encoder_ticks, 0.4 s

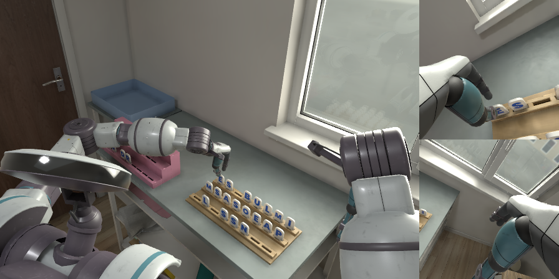R joints 110 107 -20 119 95 -108 42, 379 -579 1248, 1 0 -100, 87 -50 1, 119, tips 21 -14 152, 30 130 154, 6 130 155. L joints 128 25 -87 102 52 -78 72, 811 -87 915, 9 -2 -100, -98 16 -9, 7, tips 21 -38 153, 24 -78 155, 8 -54 93. Torso joints 280. Camera -183 -473 1738, 77 34 -53, 41 -91 1
3302,3270,1818,3401,3133,822,2532,119,21,-14,152,30,130,154,6,130,155,3501,2328,1054,3206,2645,1163,2862,7,21,-38,153,24,-78,155,8,-54,93,280

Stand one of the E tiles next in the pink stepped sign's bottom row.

3301,3269,1819,3401,3132,821,2532,119,21,-14,152,30,130,154,6,130,155,3485,2328,1048,3205,2631,1169,2864,6,21,-40,153,23,-76,155,8,-54,93,280
